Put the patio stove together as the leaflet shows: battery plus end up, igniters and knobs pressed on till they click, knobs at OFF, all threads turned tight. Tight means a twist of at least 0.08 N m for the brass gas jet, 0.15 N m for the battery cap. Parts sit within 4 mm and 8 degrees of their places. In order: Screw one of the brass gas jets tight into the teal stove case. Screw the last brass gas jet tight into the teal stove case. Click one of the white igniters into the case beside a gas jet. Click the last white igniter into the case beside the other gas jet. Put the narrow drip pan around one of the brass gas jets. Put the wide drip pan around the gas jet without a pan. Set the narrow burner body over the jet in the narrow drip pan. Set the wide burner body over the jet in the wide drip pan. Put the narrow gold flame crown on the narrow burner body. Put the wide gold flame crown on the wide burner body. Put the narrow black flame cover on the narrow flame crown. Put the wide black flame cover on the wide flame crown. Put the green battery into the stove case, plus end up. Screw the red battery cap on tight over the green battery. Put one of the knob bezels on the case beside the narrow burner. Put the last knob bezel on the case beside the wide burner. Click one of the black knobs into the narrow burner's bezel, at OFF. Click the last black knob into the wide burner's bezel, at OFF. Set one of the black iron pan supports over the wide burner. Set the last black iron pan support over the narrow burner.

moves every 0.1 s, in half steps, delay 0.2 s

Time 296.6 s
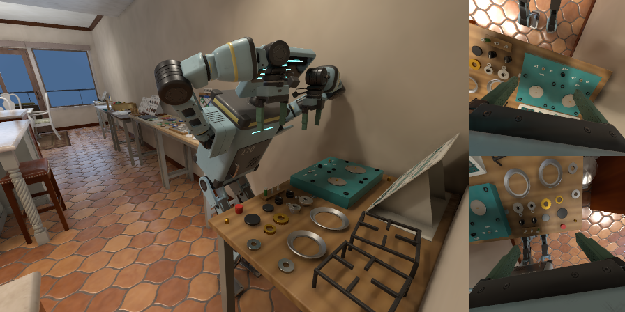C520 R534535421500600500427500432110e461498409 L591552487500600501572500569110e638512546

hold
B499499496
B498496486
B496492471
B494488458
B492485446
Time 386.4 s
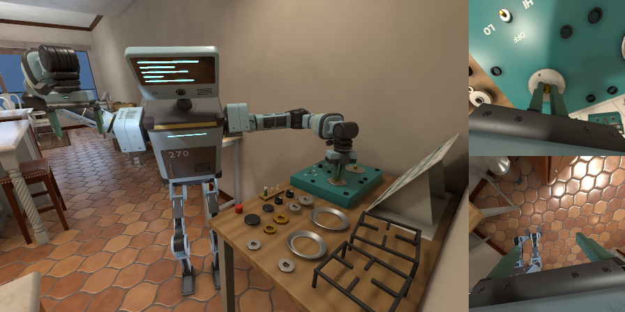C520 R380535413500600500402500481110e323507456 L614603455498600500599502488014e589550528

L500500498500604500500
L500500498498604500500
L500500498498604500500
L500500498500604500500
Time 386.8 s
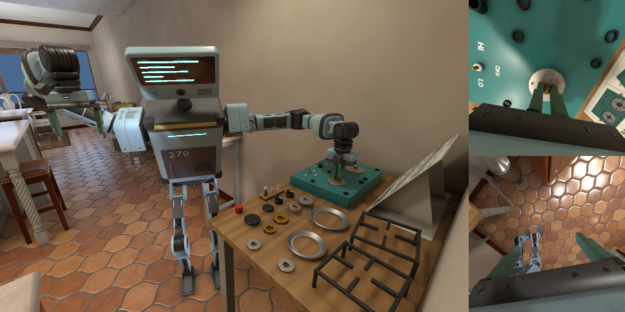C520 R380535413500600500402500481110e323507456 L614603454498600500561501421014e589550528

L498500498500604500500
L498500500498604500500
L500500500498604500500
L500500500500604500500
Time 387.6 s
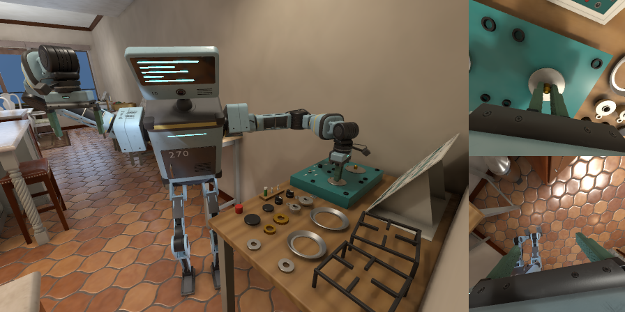C520 R380535413500600500402500481110e323507456 L614604454499600499423498436014e589550527

L500500500
hold
hold
L500500500500500500513
hold
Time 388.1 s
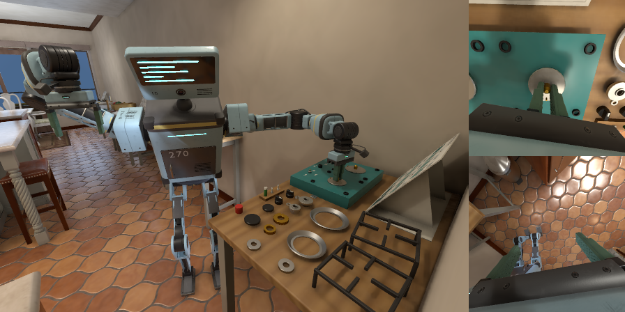C520 R380535413500600500402500481110e323507456 L614604454499600500411499454013e589550527

hold
hold
L498490500
L498474500
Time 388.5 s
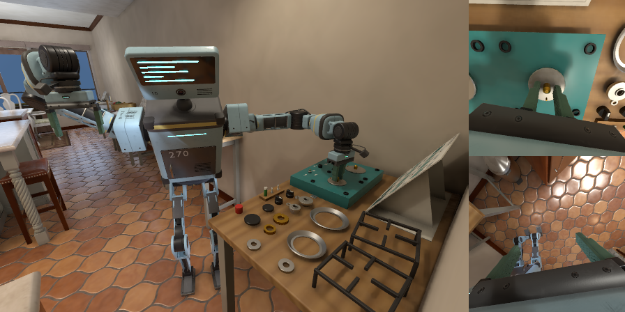C520 R380535413500600500402500481110e323507456 L614603454499600500411499454026e589550527

L484466499500498500500
L460470498e499488510
L436478497500496500500
L414488496500494500500
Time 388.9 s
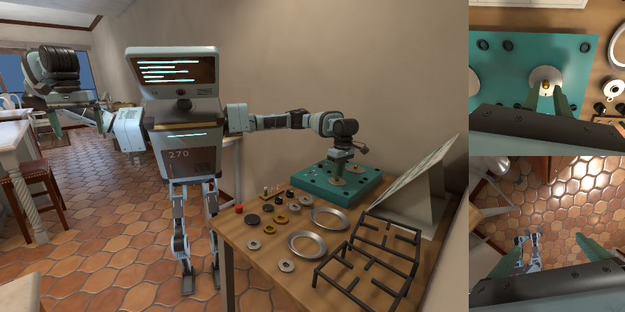C520 R380535413500600500402500481110e323507456 L612599454499600500411499454026e589550528

L396496495500494500500
L388498494500492500500
L382502494500492502495
L382504494500492502500
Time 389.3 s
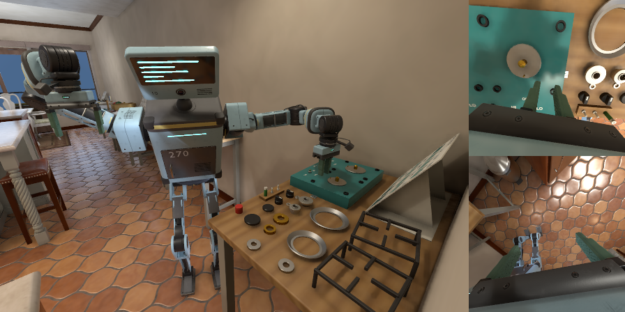C520 R380535413500600500402500481110e323507456 L594596453499600500413499451026e588545531

L384506494500490502500
L384508492500490502500
L392512493500492500500
L404516493500494500500e495572434
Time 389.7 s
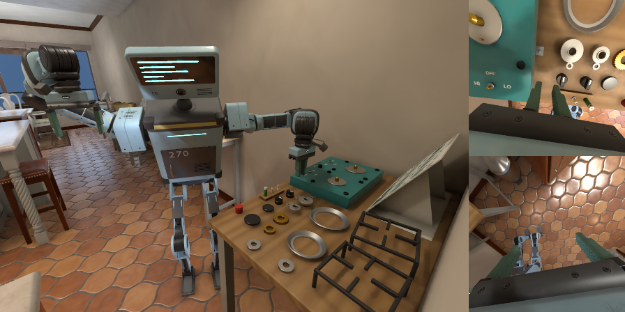C520 R380535413500600500402500481110e323507456 L569596453499600500417499445021e589551527

L422520496502496502500e495542448
L438522497500496502500e494530462
L458524498e495518476
L478524499e498504492
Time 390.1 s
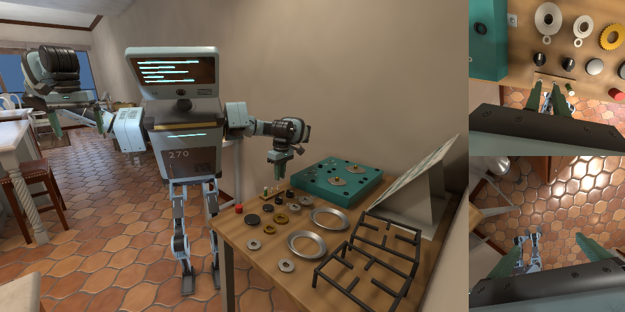C520 R380535413500600500402500481110e323507456 L548599452499600500419499441021e589567514

L492518500e500498500
Le500498502
L500504500
hold
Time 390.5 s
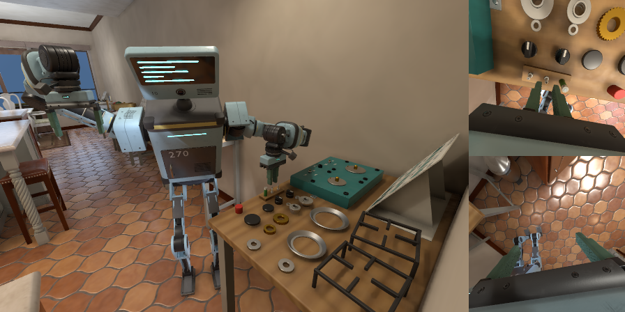C520 R380535413500600500402500481110e323507456 L542604452499600500420499440021e588569511

hold
hold
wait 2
L500514502
L500528502
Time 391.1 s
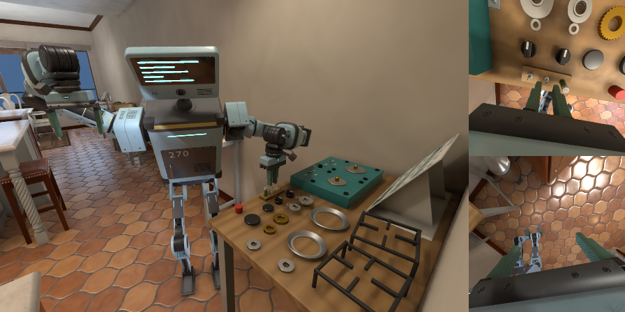C520 R380535413500600500402500481110e323507456 L542605452499600500420499440021e588569511

L500534500
L500534500
L500528500
L500518500500500500500
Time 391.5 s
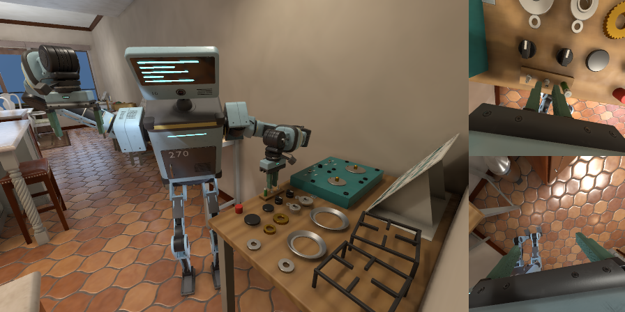C520 R380535413500600500402500481110e323507456 L542610452499600500420499440021e588570512

L500508500
hold
L500500500
L500500500500500500478
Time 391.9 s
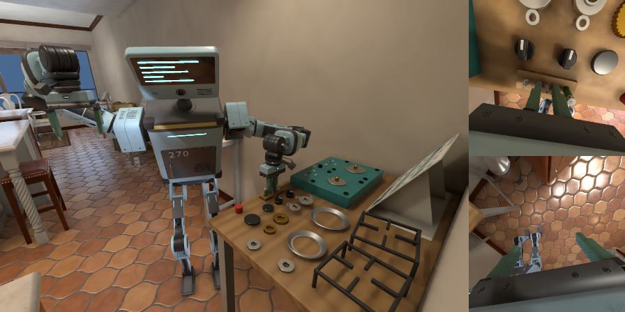C520 R380535413500600500402500481110e323507456 L542614452498600500420499440021e588570513

hold
hold
hold
hold
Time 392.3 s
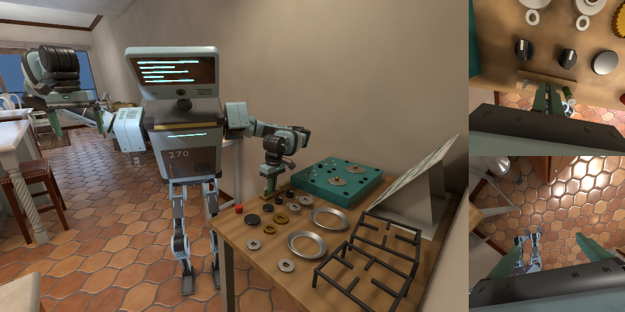C520 R380535413500600500402500481110e323507456 L542614452498600500420499440006e588570513

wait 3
L500482500
L502460500
L512446503
L526444505
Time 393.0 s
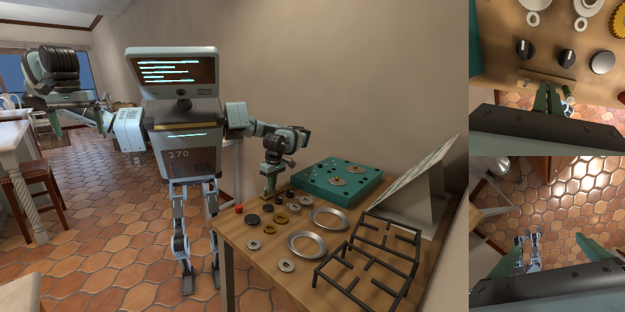C520 R380535413500600500402500481110e323507456 L542611452498600500420499440005e588570513

L552448507
L577458512500498500500
L597470515
L609478516500498500500
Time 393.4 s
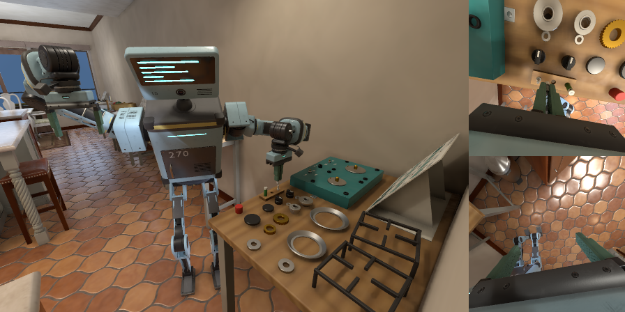C520 R380535413500600500402500481110e323507456 L550600453499600500420499440005e589564516

L613484516
L613490516500498498500e488442545
L613494516e490466532
L609496516500498500500
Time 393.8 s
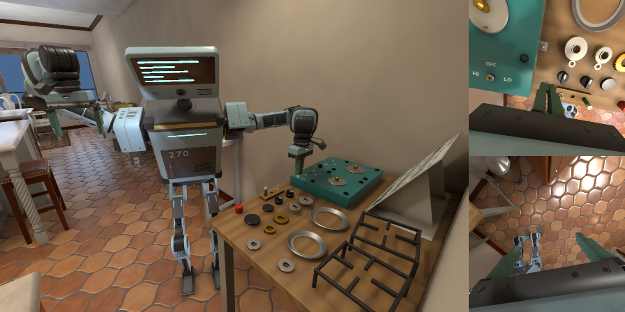C520 R380535413500600500402500481110e323507456 L574595456498600500421498439005e589546531

L599500515500498500500
L587504514
L572504512500498498500
L556506507
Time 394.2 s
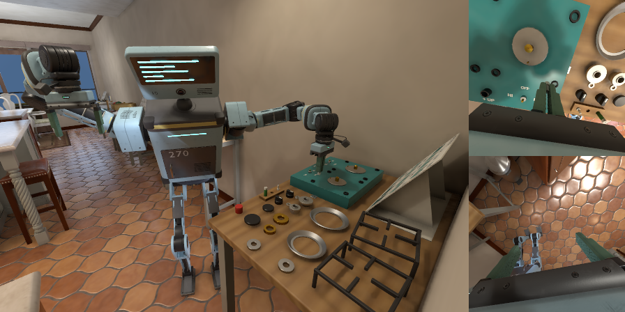C520 R380535413500600500402500481110e323507456 L597595459498600499422498438005e587541535

L538510504
L524510503
L512508501
L504504500
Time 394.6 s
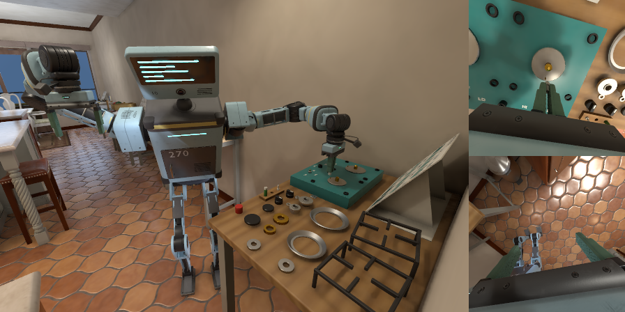C520 R380535413500600500402500481110e323507456 L608597460498600499422498437005e587541535

L500502500
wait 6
L500502500
L498506500
L498508500
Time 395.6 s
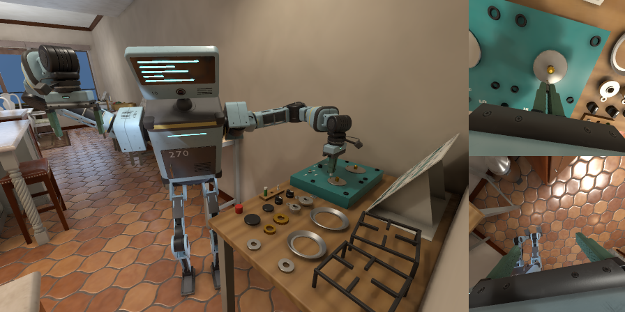C520 R380535413500600500402500481110e323507456 L609597460498600499422498437005e587542535

L500508500
L502510500
L502510500
L500506500
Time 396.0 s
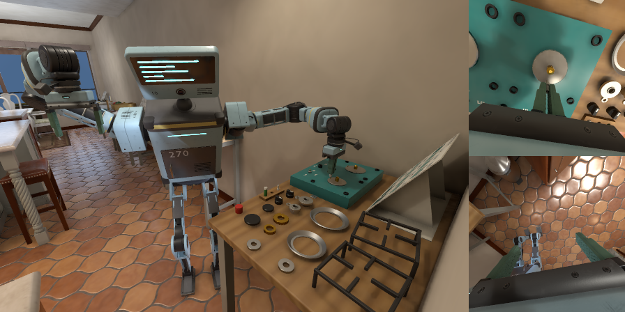C520 R380535413500600500402500481110e323507456 L609599460498600499422498437005e587542535

hold
hold
L500508500
L500516500
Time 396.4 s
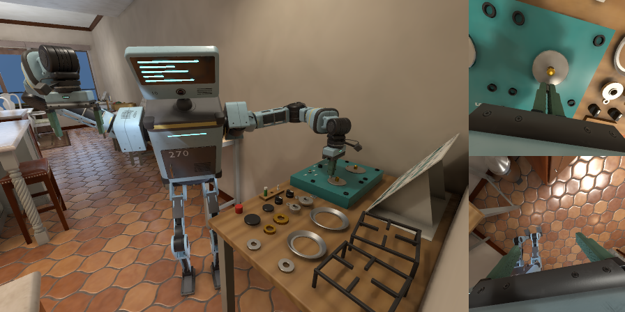C520 R380535413500600500402500481110e323507456 L609600460498600499422498437005e587542534

L500516500
L500518500
L500520500
L500516500
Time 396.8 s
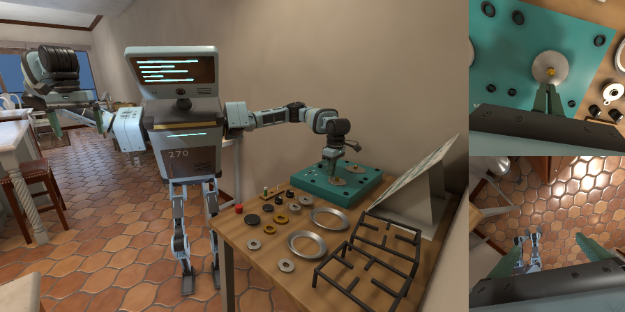C520 R380535413500600500402500481110e323507456 L609601460499600499423498437005e587542535

L500506500
L500496502
L500494502
hold
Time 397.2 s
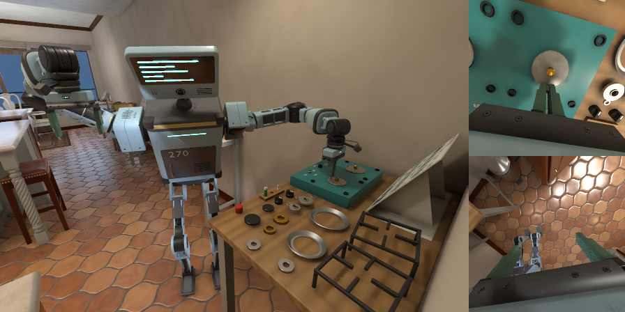C520 R380535413500600500402500481110e323507456 L609601460498600499423498437005e587542534

hold
L500496500
L500498500500500500510
L500500500
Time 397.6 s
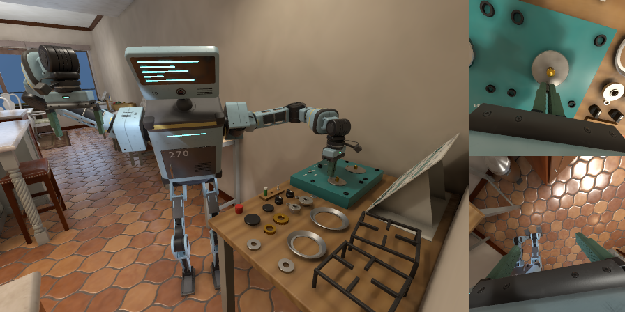C520 R381535413500600500402500481110e323507456 L609601460498600499422498437005e587542535

hold
hold
L500498500
L500480500
L496460500
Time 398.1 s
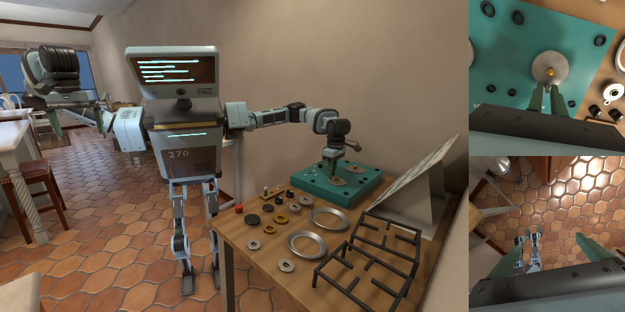C520 R380535413500600500402500481110e323507456 L609601460498600499422498437015e587542535

L480458501500498500500
L458466498500496500500
L430478494500490500500
L404490493500486500506
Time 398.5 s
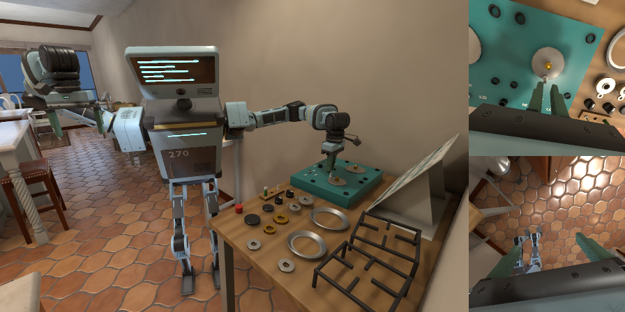C520 R380535413500600500402500481110e323507456 L606594460499600499423498436015e587541535

L386498494500484500500
L378502494500482502500
L376508492500480502500
L378514492502480502500
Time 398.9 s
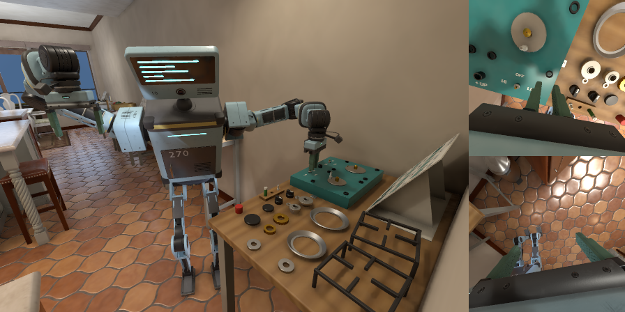C520 R380535413500600500402500481110e323507456 L587592459499600499429499430021e586538537

L390522492502482502500
L404530493500484502500
L426538494500488502500
L450542495500494500500
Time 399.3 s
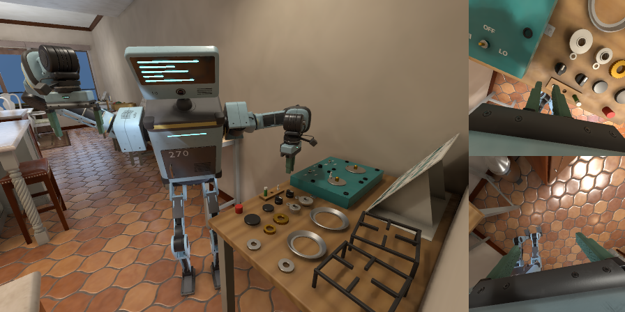C520 R380535413500600500402500481110e323507456 L559595458499600500441499419021e589545531

L474538499500496500500
L490528499
L498516500
hold
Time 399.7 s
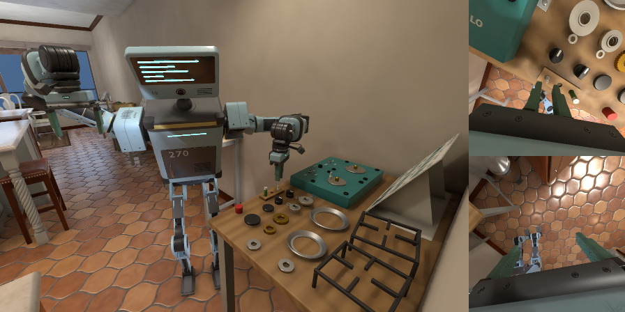C520 R380535413500600500402500481110e323507456 L550603458499600500445500416021e590555524

L500502500
hold
hold
hold
hold
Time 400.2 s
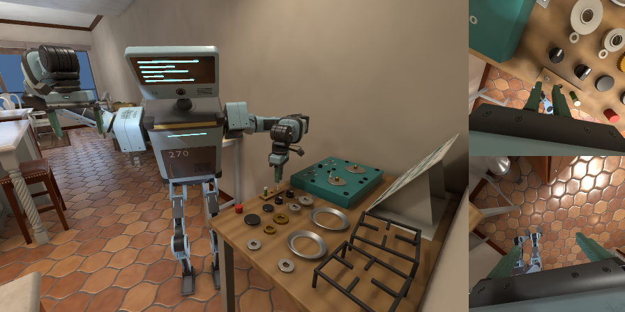C520 R380535413500600500402500481110e323507456 L550605458499600500445499416021e590556524

L500514500
L500528500
L500536500
L500536500
L500526500
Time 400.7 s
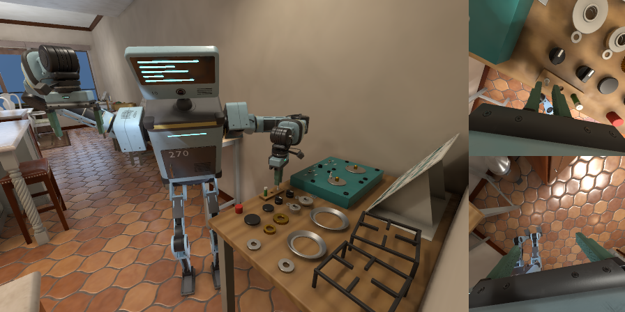C520 R380535413500600500402500481110e323507456 L550609458499600500445499416021e590556524

L500518500
hold
hold
L500500500
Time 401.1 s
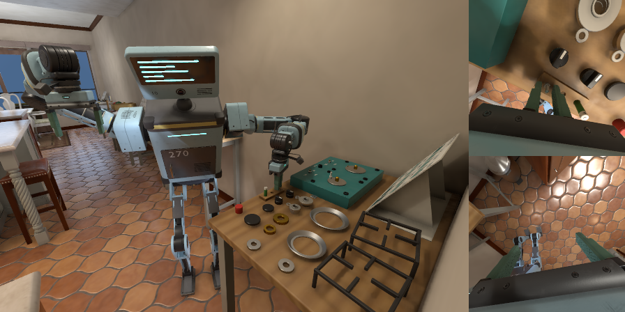C520 R380535413500600500402500481110e323507456 L550614458498600500445499416021e590557525

L500500500500500500479
hold
hold
hold
hold
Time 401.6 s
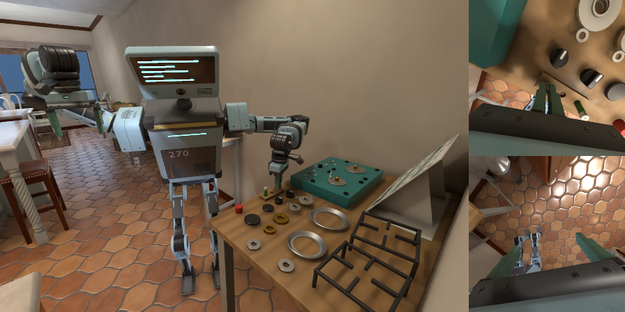C520 R380535413500600500402500481110e323507456 L550614458498600500445499416006e590557525

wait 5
L500480500
L502458500
L514446505
L531446514500498500500
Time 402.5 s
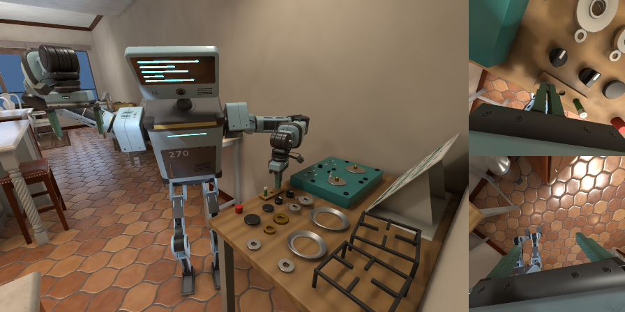C520 R380535413500600500402500481110e323507456 L550611458499600500445499416005e590557525

L561454523500496500500e487414559
L584462532500496500500
L602470537500494500500
L610478540500492500500
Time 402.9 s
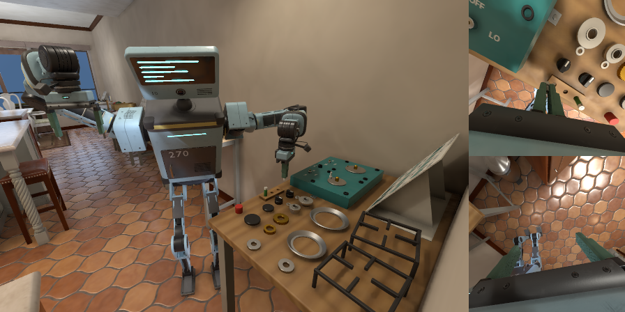C520 R380535413500600500402500481110e323507456 L559601461499600500447499415005e588545531

L614486542500492500500
L614490544500492500500
L614492544500492498500
L614494542500492498500
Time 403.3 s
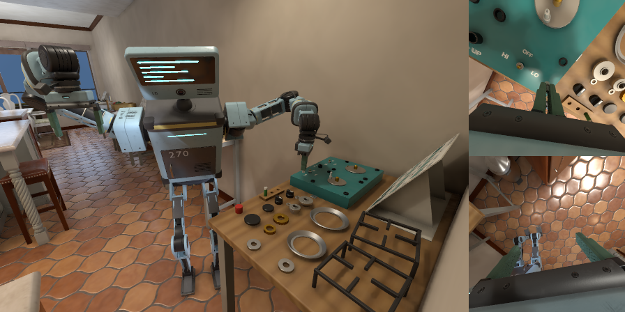C520 R380535413500600500402500481110e323507456 L584596470498600499452498412005e581528545

L614496542500492498500
L614498542502492498500
L612500542502492500500
L610502542500492500500
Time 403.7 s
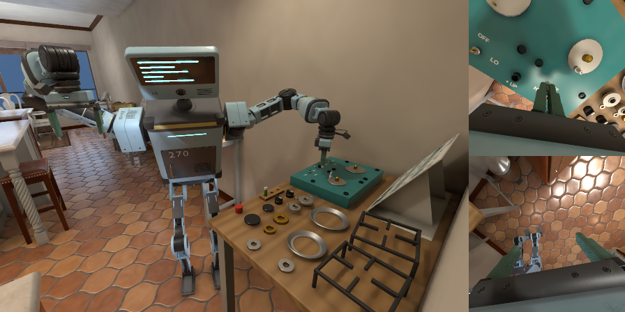C520 R380535413500600500402500481110e323507456 L609595479498600499458498409005e579526549

L600502537500492498500
L588504533
L573506526500496498500
L559508521
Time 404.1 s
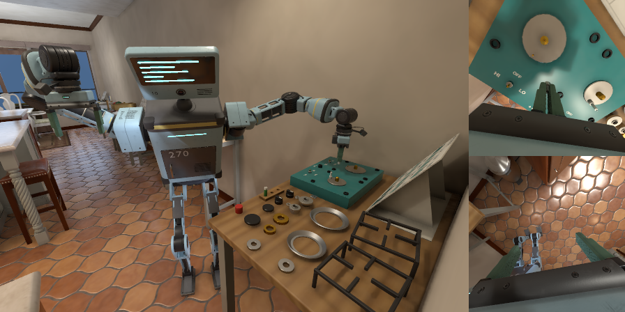C520 R380535413500600500402500481110e323507456 L632595487498600498463498407005e581530546

L541510514502498500500
L526510507
L512508503
L504504500
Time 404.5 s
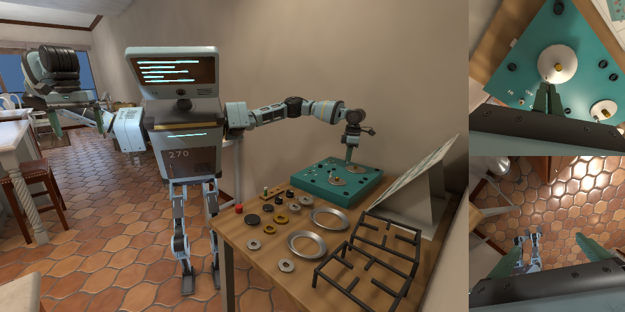C520 R380535413500600500402500481110e323507456 L644597491498600499465498407005e585535541

L500502500
L500502500
hold
hold
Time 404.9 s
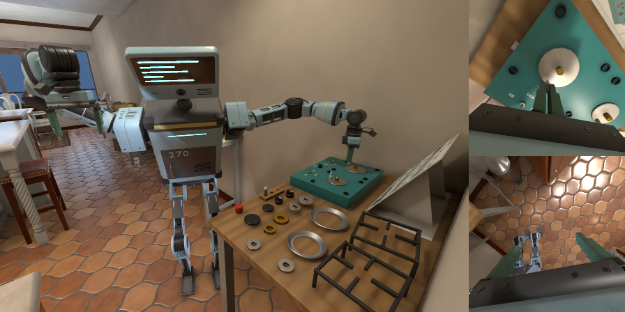C520 R380535413500600500402500481110e323507456 L645598491499600499465499407005e585537539

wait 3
L498502500
L498504498
L500506498
L500508500
L500510502
